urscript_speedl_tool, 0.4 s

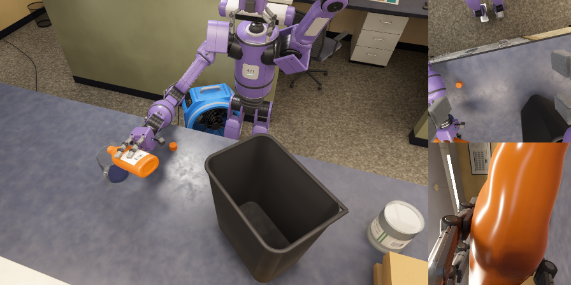R -333 905 740, -26 -10 -96, 20 97 -16, 59. L 137 566 1080, 0 100 0, 95 0 -32, 128. Camera 1124, 0 73 68, 100 0 0

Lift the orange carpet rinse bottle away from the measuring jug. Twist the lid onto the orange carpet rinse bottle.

speedl(in_tool([-0.019, 0.066, -0.006, -0.22, -0.06, -0.67]), a=5) # right
rq_move(155) # right
speedl(in_tool([0.000, 0.000, 0.000, 0.00, 0.00, 0.00]), a=5) # left
rq_move(0) # left
